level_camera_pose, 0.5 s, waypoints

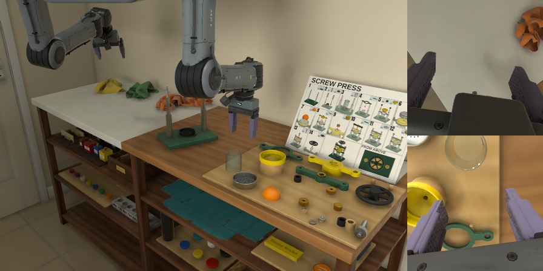R 128 510 1196, 0 100 0, -78 0 63, 72. L -414 328 1654, -2 83 56, 100 -2 7, 94. Base. Camera 648, -1 40 92, 100 2 0
R532628549500600500422500563072 L397582664498583556600498507094 B500500500

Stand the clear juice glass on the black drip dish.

R524633538500600500446500584072
